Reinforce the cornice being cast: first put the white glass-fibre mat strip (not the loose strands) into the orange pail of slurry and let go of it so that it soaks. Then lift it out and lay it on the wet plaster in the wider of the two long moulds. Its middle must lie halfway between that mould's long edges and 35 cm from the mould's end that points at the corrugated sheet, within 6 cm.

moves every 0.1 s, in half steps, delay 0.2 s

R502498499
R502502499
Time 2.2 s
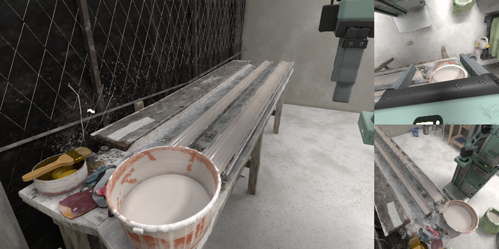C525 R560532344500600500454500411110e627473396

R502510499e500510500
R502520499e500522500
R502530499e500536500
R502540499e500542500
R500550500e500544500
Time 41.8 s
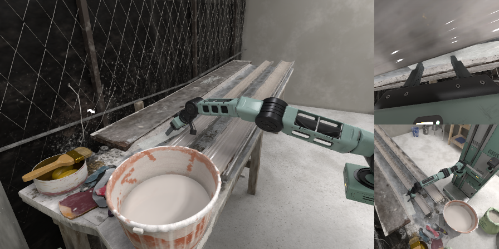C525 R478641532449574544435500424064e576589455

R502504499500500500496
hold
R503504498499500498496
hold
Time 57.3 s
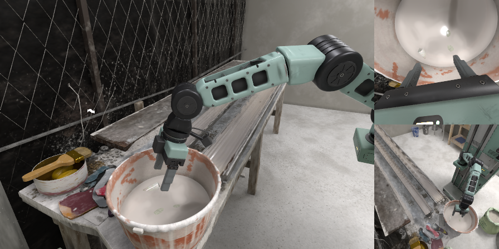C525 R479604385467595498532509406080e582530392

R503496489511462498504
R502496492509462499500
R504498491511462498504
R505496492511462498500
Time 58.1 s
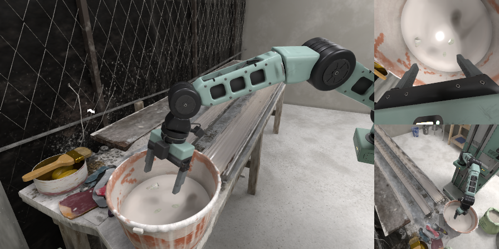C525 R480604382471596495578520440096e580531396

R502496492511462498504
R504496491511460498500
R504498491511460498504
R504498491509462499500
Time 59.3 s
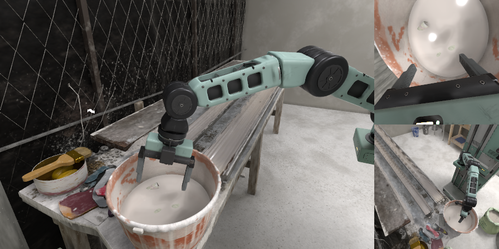C525 R480604378476597495597523497108e578536397

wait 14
R501508502503490501500
R499518503506478501500
R499526503508468502500
R499528503509462504500
R500528504509460504500
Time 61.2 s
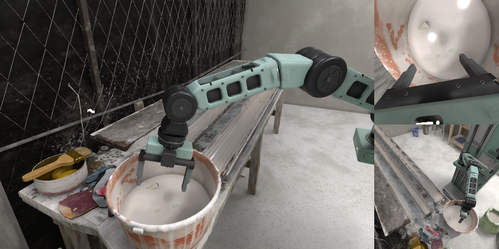C525 R480606379477597495597524508108e577536397

R499528506509462504500
R499530506509462504500
R498530504509462504500
R500530504509462504500
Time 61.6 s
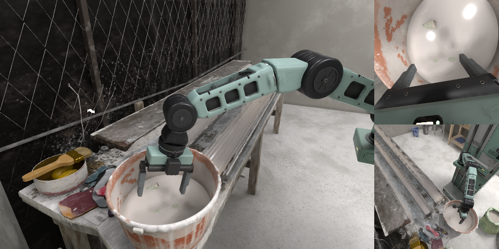C525 R480613379476597495590525536108e576538399

R499530503509466504500
R499532503507476503500
R501534502503488501500
R503540501
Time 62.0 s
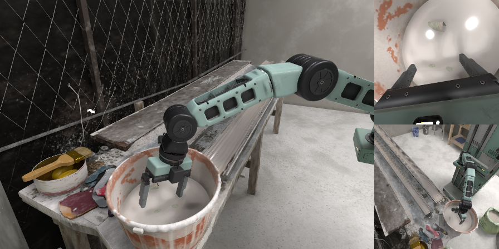C525 R479620380475597495577523559108e575540400

R502546499
R502546499501500502500
R500542500
R503526501
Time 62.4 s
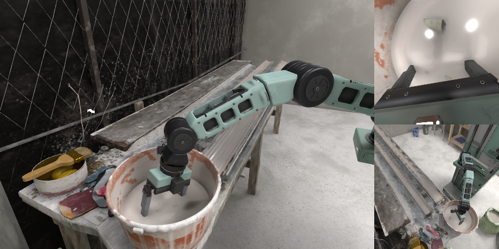C525 R479629381475597495575523562108e573544400

hold
hold
hold
R502498499500500500496
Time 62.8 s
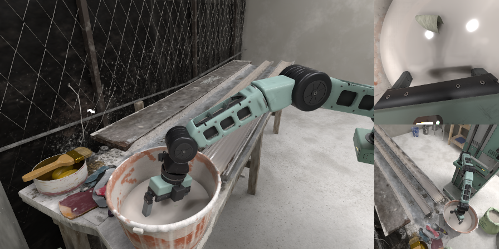C525 R479633381475597495575523562108e572547400

hold
R502498499500500500496
hold
hold
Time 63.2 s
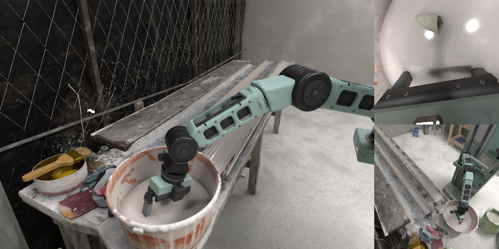C525 R479633381475597495575523562108e572547400

hold
R502498499500500500496
hold
hold
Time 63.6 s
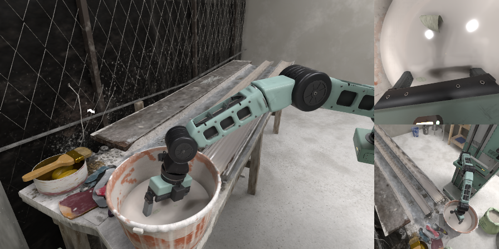C525 R479633381475597495575523562104e572547400

hold
hold
R502498499500500500496
hold
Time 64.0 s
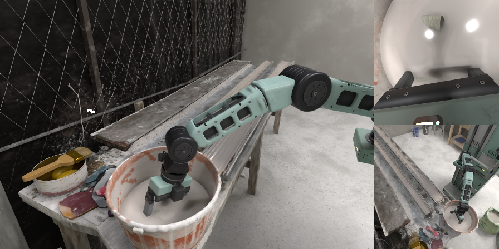C525 R479633381475597495575523562099e572547400

R502498499500500500496
hold
R501498502500500500496
hold
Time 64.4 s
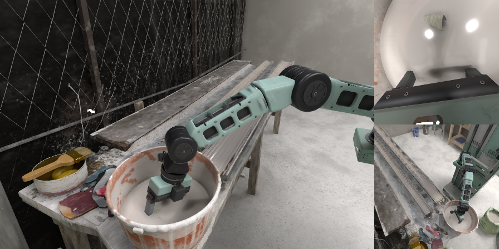C525 R479633380475597495575523562091e572547400

R502498499500500500496
hold
R502498499500500500496
hold
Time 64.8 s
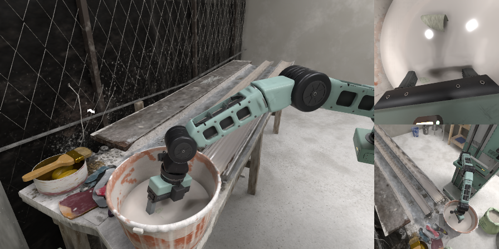C525 R479633381475597495575523562083e572547400

R502498499500500500496
R502498499
R502498499501500502496
hold
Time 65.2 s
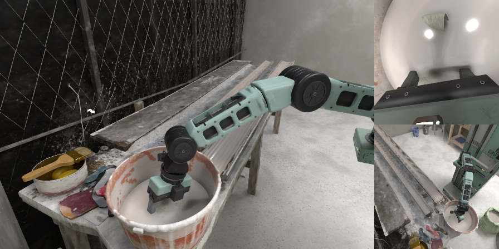C525 R479633381475597495575523562075e572547400

R502498499500500500496
hold
R503498501500500500496
hold
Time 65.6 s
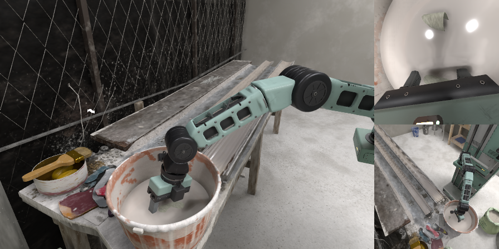C525 R479633381475597495575523562068e572547400

R502498499500500500496
hold
R502498499500500500496
hold
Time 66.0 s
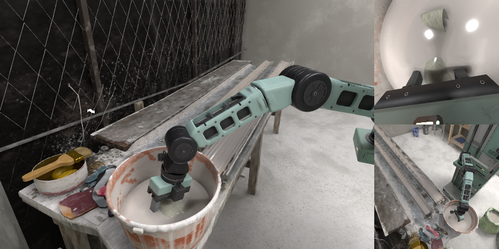C525 R479633381475597495575523562060e572547400

R500498500500500500496
hold
R502498499500500500496
hold
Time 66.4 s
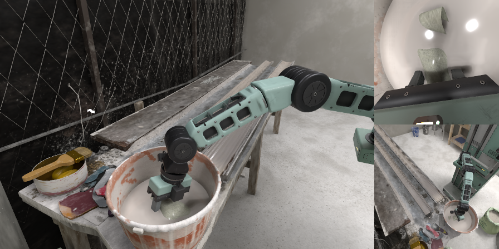C525 R479633381475597495575523562052e572547400

R502498499499500503496
hold
R503498501500500500496
hold
